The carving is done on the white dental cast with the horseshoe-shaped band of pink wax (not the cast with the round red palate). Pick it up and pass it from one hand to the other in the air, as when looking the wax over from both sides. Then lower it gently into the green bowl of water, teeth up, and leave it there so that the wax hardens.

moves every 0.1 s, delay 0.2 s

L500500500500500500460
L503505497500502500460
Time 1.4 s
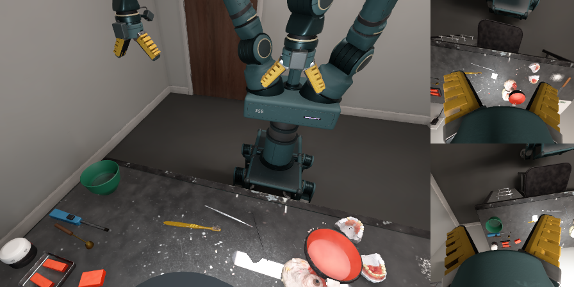C540 R439554421500600500595500470087e498486479 L547560373500600500595500470087e615485416

L509512492500505500460
L518525485499510499500
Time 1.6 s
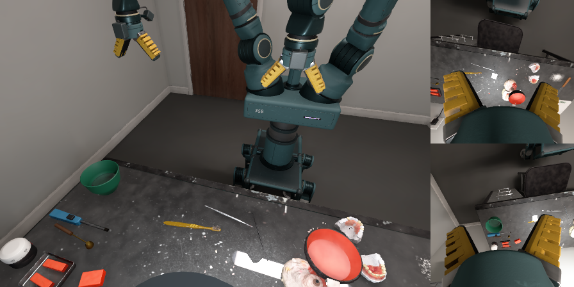C540 R439554421500600500595500470087e498486479 L547561373500600500595500469087e615485416

L528537477499515498460
L533545472498519498473
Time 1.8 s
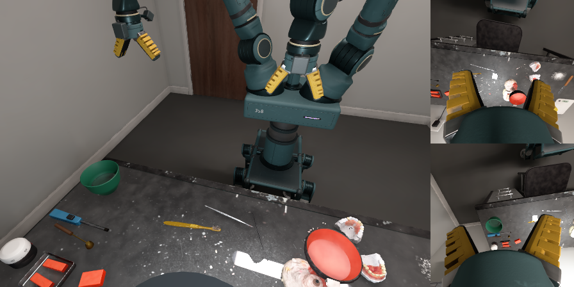C540 R439554421500600500595500470087e498486479 L550565370500600499593499463055e616486414

L535547471498520499500
L535548471498521499500
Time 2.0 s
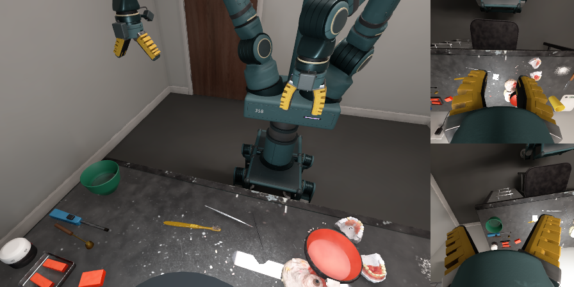C540 R439554421500600500595500470087e498486479 L557575364502600498587497451049e617488410

L535548471498521498500
L536548470498520498500
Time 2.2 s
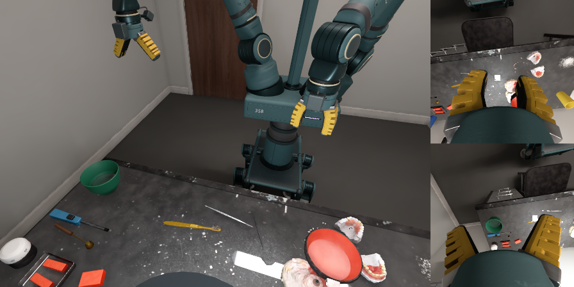C540 R439554421500600500595500470087e498486479 L564585358502600497579496438038e618490405

L536549470498520498500
L536548471498520498500
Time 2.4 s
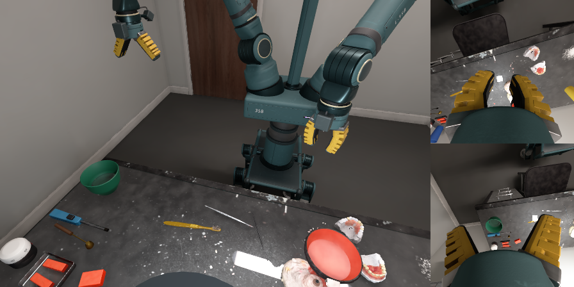C540 R439554421500600500595500470087e498486479 L572595352503600495569494428029e619494400

L535548470498521498500
L533548472498519499500
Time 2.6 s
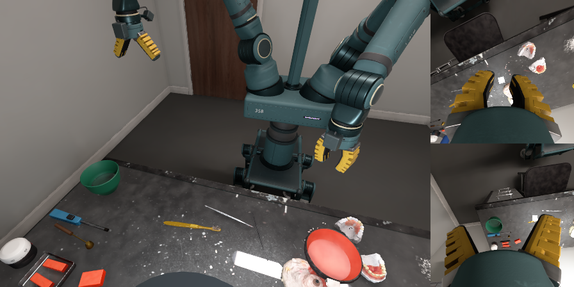C540 R439554421500600500595500470087e498486479 L581607344504600493554492416029e620499394

L528547476498516499500
L520545483499511499500
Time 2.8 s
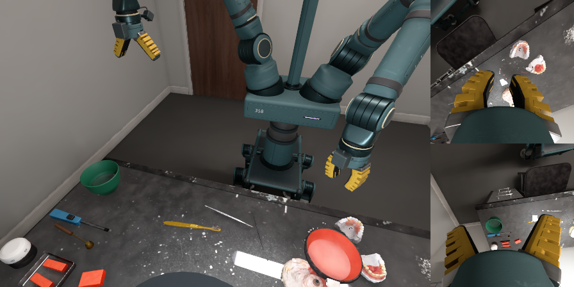C540 R439554421500600500595500470087e498486479 L586615339504600492545491411029e622505387

L510542489499506499500
L504536495
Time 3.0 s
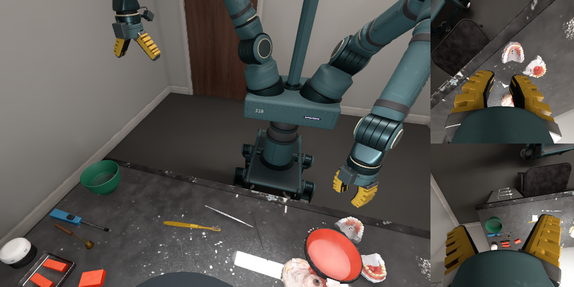C540 R439554421500600500595500470087e498486479 L591624336504600491537490408029e622511382

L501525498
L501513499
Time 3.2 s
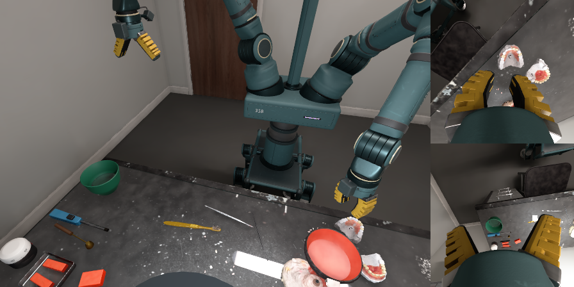C540 R439554421500600500595500470087e498486479 L592634334504599491535490407029e620516379

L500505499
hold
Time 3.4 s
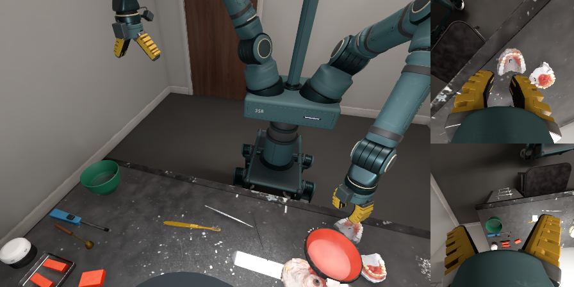C540 R439554421500600500595500470087e498486479 L592636334504599490535490407029e619518377

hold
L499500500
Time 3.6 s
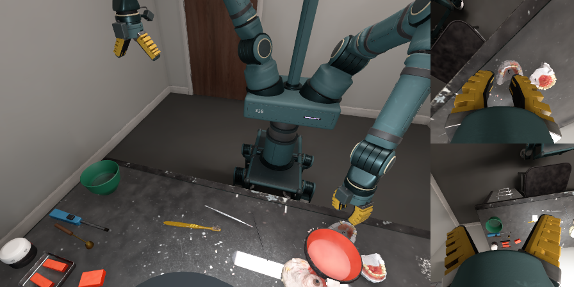C540 R439554421500600500595500470087e498486479 L592636334504599490535489407029e619518377

L494500498
L488500494
L484500492
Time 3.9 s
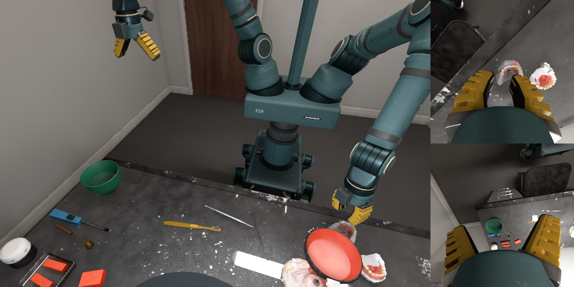C540 R439554421500600500595500470087e498486479 L592636334504599490535489407029e618518377

L485501493
L490501497500501500500
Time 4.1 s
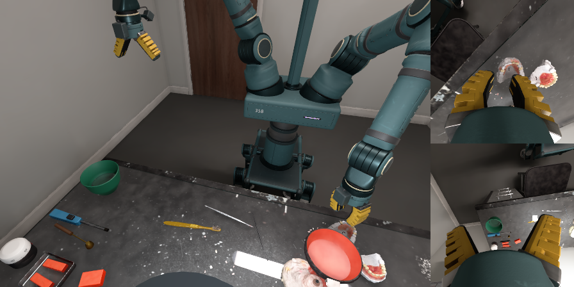C540 R439554421500600500595500470087e498486479 L588636332504599490535489407029e617520376

L496500499
hold
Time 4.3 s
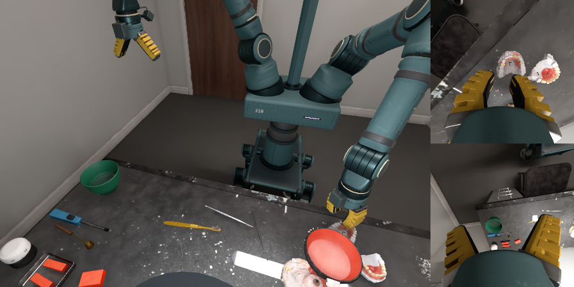C540 R439554421500600500595500470087e498486479 L585637331504599490535490407029e615521376

hold
L501505499
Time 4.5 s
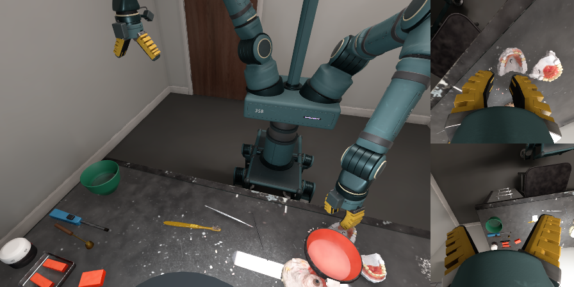C540 R439554421500600500595500470087e498486479 L585636331504599490535489407029e615521376

L501511499
L501519498
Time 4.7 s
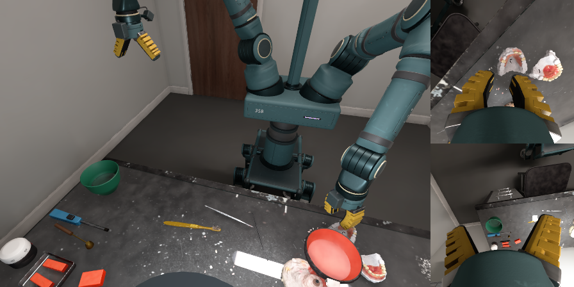C540 R439554421500600500595500470087e498486479 L585637331504599490535489407029e615521376

L501524498
L501523498
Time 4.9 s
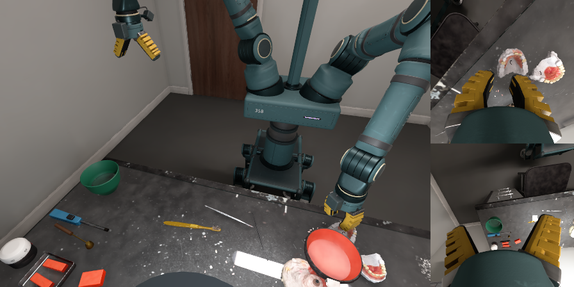C540 R439554421500600500595500470087e498486479 L585641331504599490535490407029e614524374

L501518498
L501512499
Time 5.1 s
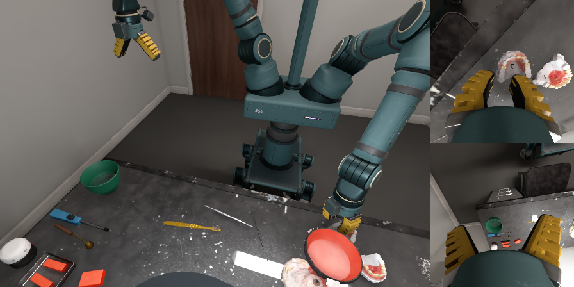C540 R439554421500600500595500470087e498486479 L586646330504599490535490407029e613527373

L501508499
hold
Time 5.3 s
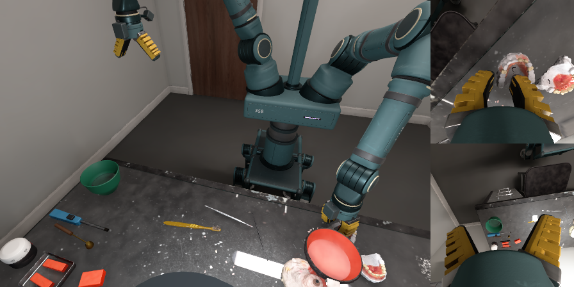C540 R439554421500600500595500470087e498486479 L586648330504599490535490407029e612529372

hold
hold
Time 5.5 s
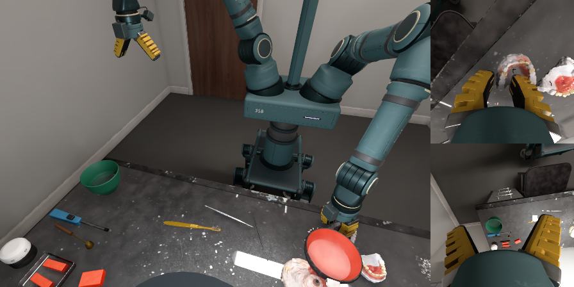C540 R439554421500600500595500470087e498486479 L586649330504599490535489407029e612530372

R500500500500500500460 L500501500500500500471
R500500500500500500460
R500500500500500500460
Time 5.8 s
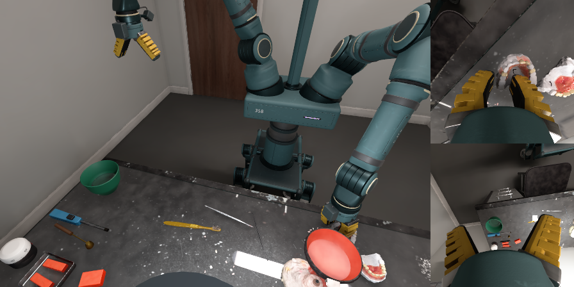C540 R439554421500600500595500470087e498486479 L586649330504599490535489407029e612530372

hold
hold
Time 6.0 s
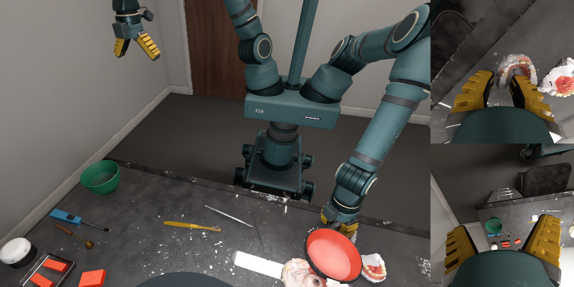C540 R439554421500600500595500470087e498486479 L586649330504599490535489407025e612530372

R500500500500500500466 L500502500
hold
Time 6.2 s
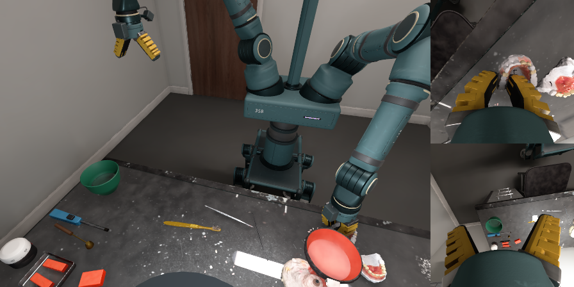C540 R439554421500600500595500470060e498486479 L586648330504599490535489407011e612530372

hold
R500500499
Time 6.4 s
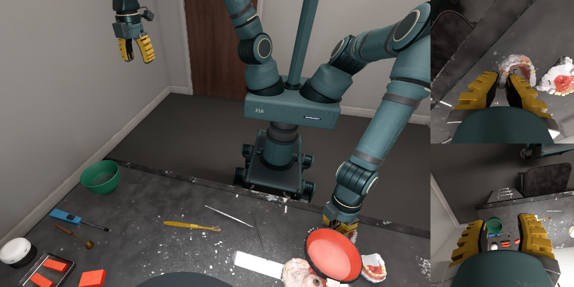C540 R439554421500600500595500470049e498486479 L586648330504599490534489407010e612530372

hold
L500503500
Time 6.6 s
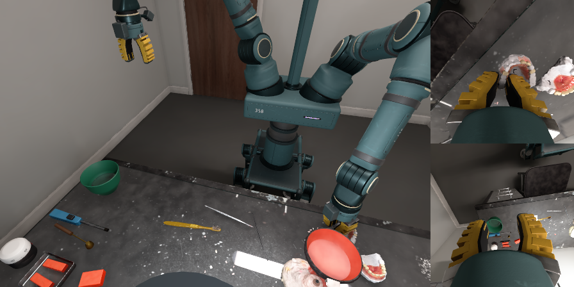C540 R439554421500600500595500470048e498486479 L586648330504599490534489407009e612530372

L500501500
L500496501
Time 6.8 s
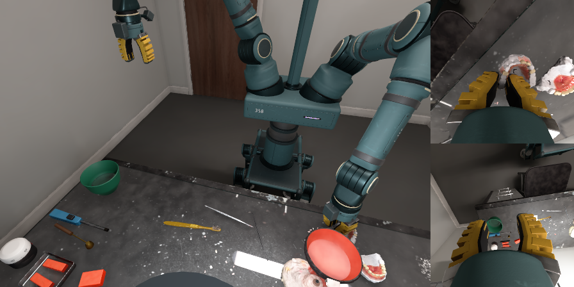C540 R439554421500600500595500470048e498486479 L586648330504599490534489407009e612530372

L501487503
L499477506500499500500
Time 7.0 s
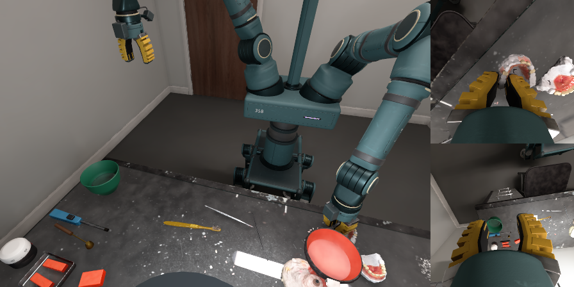C540 R439554421500600500595500470048e498486479 L586647330504599490535489407008e612529372

L492475509502494500500
L482478511504488500500
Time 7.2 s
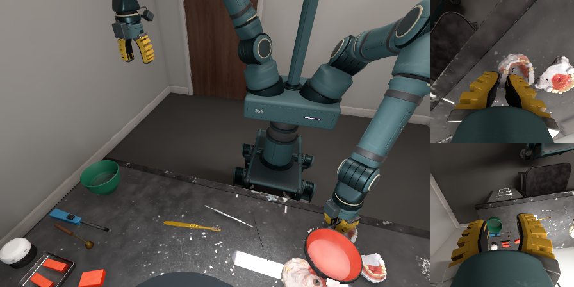C540 R439554421500600500595500470048e498486479 L586644331504599490535489407007e613525374

L470486511506482500500
L460492510507477501500
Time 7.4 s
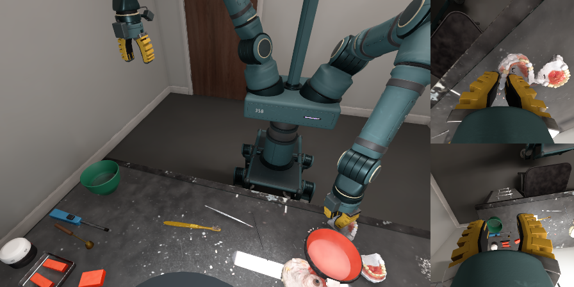C540 R439554421500600500595500470048e498486479 L583639333504600493543492410007e612522376

L454496511508474501500
R500501499 L453497511508474501500
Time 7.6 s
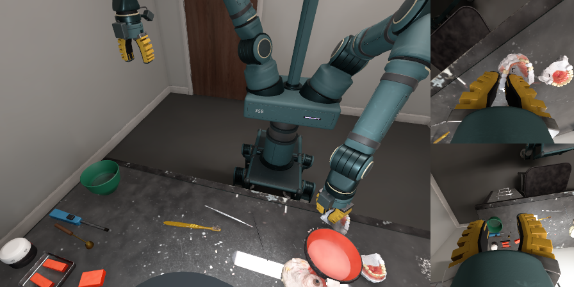C540 R439554421500600500595500470048e498486479 L575637335505600498556496417007e608523376

R503507494499500497500 L454497511508474500500
R507516487497501493500 L455497510508474500500
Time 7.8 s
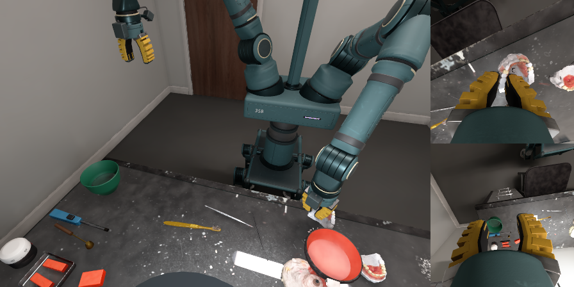C540 R439554421500600500595500470048e498486479 L565636338504600505571501429007e603525376

R511530476495502487500 L455497510508474501500
R515540467494503483500 L455497510508474501500
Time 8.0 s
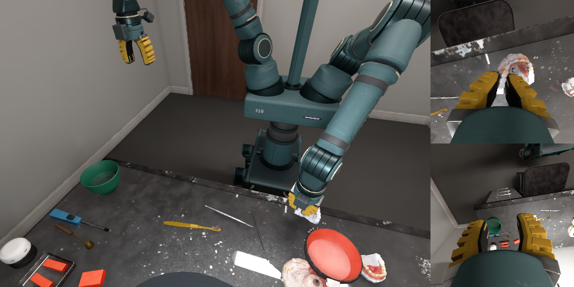C540 R440557418504600498595495469048e496487477 L556636340502599511583504444007e597528377

R518546462493503481500 L455497510508474501500
R520548460492503479500 L454497511508474501500
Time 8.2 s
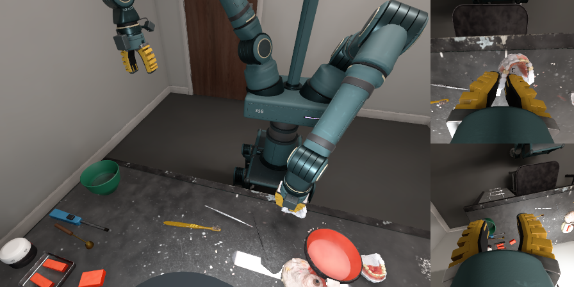C540 R444567410519598493592480468048e491491473 L544635343498598519593508465007e593531377

R519548460492503479500 L454497511508474500500
R518547461492503480500 L455496510508474500500
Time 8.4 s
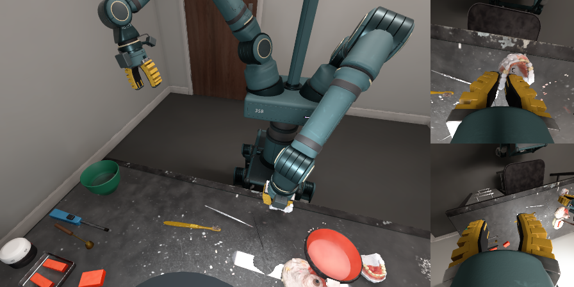C540 R448577401534593487587464467048e485496468 L535634345494597524598510484007e588534378

R519547461491503480500 L455496510508474501500
R520548461491503479500 L455496510508473501500
